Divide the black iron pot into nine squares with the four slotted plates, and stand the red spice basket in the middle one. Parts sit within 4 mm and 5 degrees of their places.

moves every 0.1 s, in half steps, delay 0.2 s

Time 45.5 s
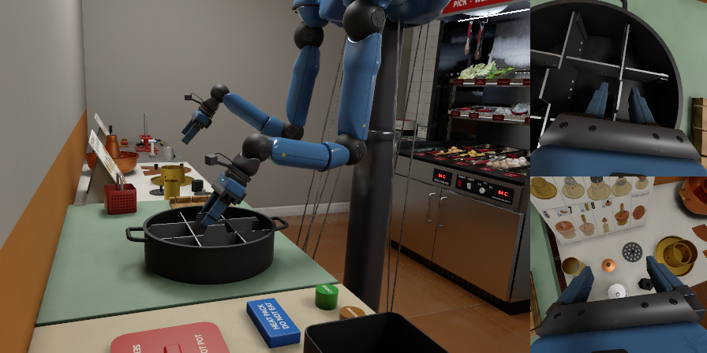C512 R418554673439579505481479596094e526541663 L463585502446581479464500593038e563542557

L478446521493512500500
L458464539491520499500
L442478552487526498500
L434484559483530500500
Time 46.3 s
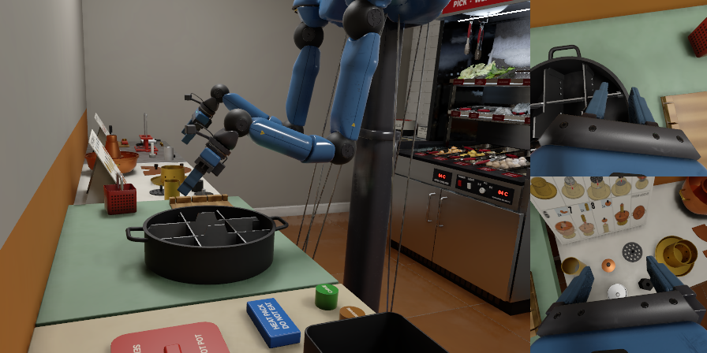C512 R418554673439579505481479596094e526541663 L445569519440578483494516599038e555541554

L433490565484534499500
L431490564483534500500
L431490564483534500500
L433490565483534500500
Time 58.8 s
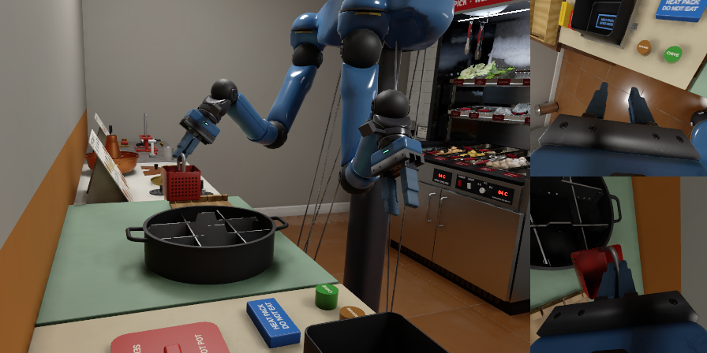C512 R445548521454576454428438470008e507540611 L565554438500579439454554570038e566559536

R552494463
R533494477
R517496490
hold
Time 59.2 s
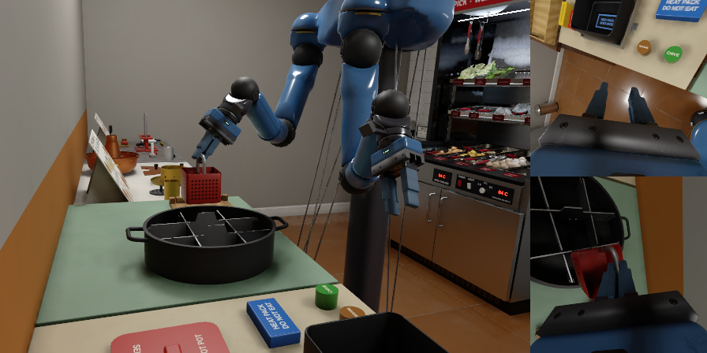C512 R458547511453576454427438472008e513537605 L566554438500579439454554570038e566559536

hold
hold
hold
B500503500
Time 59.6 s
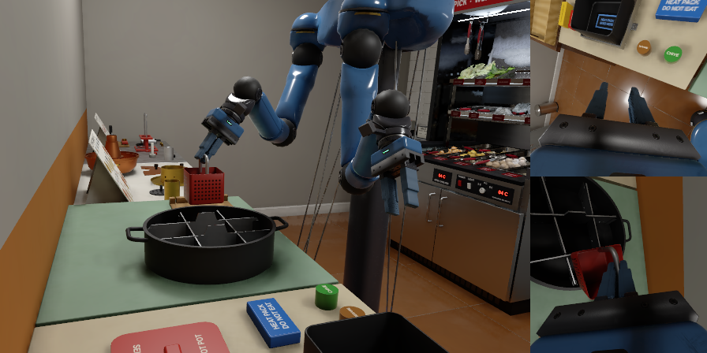C512 R460547510453576454427438472008e514536604 L565554439500579439454554570038e566559536

B499511500
B498522500
B497532500
B497537500
B497536500
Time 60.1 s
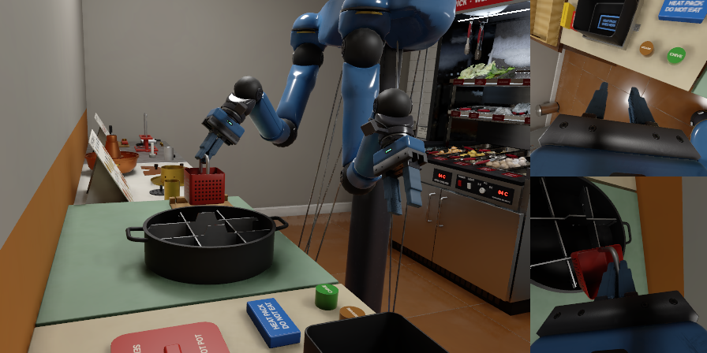C512 R461546507453575454427438472008e516536600 L567553435500579438454555570038e567559531

B498530500
L498494506498500499500 B499521500
B500509500
hold
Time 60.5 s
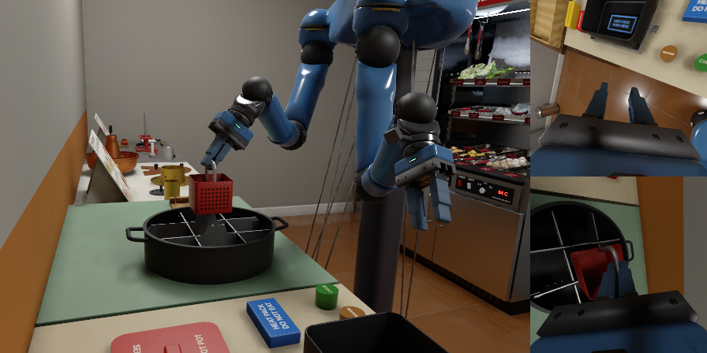C512 R467547489453576455427438471008e521536585 L573555418499579439454554571038e572559517

hold
hold
hold
hold
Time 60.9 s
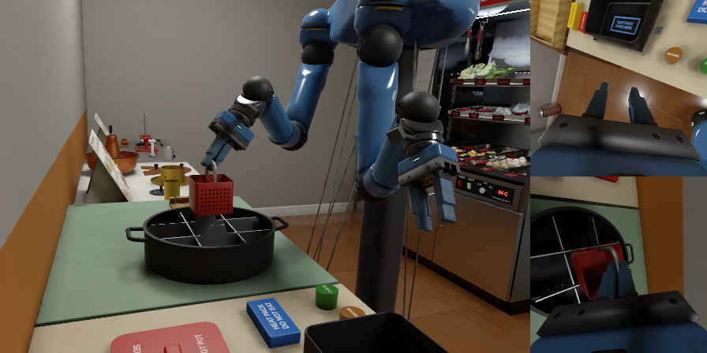C512 R467547489453576454427438472008e521536583 L573553417500579438455555570038e573559515

hold
hold
hold
hold
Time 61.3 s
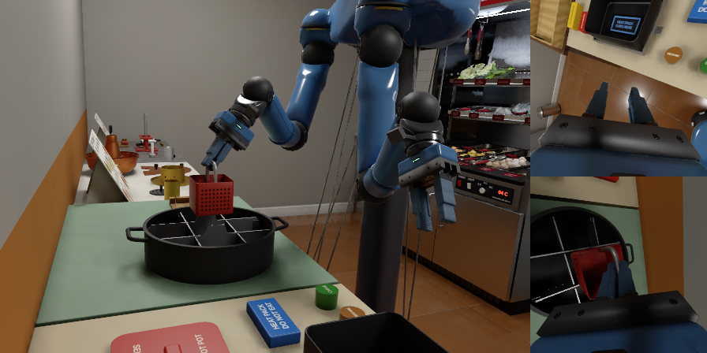C512 R467547488453576454427438471008e521536583 L573554417500579438454555570038e573559515

R502514504
R504530505
R503534502499500502500
R502532501
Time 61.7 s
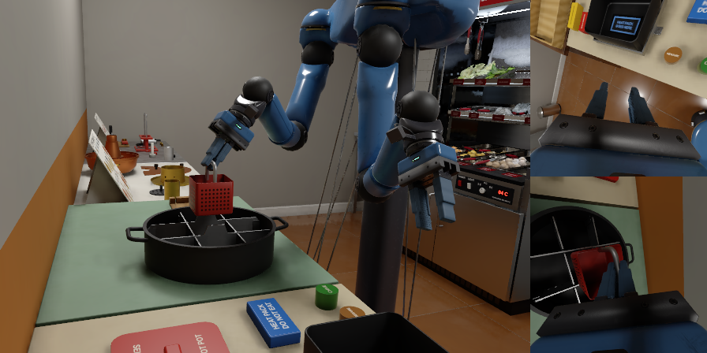C512 R467548489453576454427438472008e522537583 L573554417500579438455555570038e573559515

R500536503
R500540503
R502544501
R502548501
